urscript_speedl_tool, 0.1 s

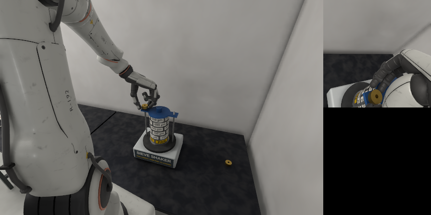R -88 369 667, 0 100 -3, 90 1 43, 35, tips 21 39 177, 34 95 178, 9 95 178, -14 57 94, -30 56 84. Base. Camera 671, 0 50 87, 100 0 0

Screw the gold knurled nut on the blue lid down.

speedl(in_tool([-0.004, -0.005, -0.004, -0.05, 0.00, -1.28]), a=5)
rq_move(215)
set_thumb([0.000, 0.000, 0.000])
set_index([0.000, 0.000, 0.000])
set_middle([0.000, 0.000, 0.000])
set_ring([0.000, 0.000, 0.000])
set_little([0.000, 0.000, 0.000])
set_base([0.000, 0.000, 0.00])
